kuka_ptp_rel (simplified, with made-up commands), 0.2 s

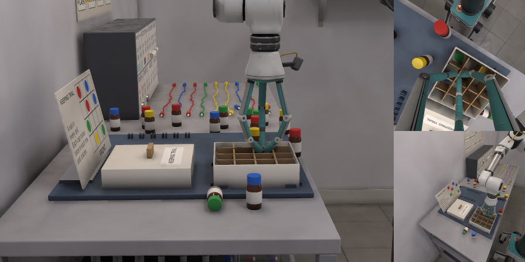R joints 119 -2 -118 97 -68 61 173, 394 156 57, 1 0 -100, -7 100 0, 5, tips 0 -12 199, 6 3 199, -7 3 199. Torso joints 287. Base. Camera 412 1347 403, 10 -96 -25, -100 -9 -2

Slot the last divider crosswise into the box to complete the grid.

PTP_REL {A1 0.58, A2 0.31, A3 0.55, A4 0.15, A5 0.53, A6 0.60, A7 -0.20}
GRIP(18.9)
SET_thumb({thumb_x 0.0, thumb_y -5.2, thumb_z 0.0})
SET_index({index_x 7.3, index_y 3.7, index_z -0.1})
SET_middle({middle_x -5.5, middle_y 3.8, middle_z -0.1})
